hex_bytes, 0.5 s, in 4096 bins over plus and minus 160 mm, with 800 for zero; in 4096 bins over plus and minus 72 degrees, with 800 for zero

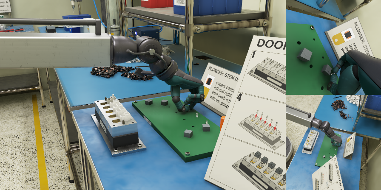R 127 358 839, 19 94 -28, 82 0 58, 0, tips 17 39 103, 19 56 103, 6 34 83, -8 30 75, -18 31 66. Base. Camera 368, -1 34 94, 100 4 0

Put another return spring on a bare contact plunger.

7B27E872B800800800FFF8008008008047E98017FE8047DC8077FB7D18098037F4800800800
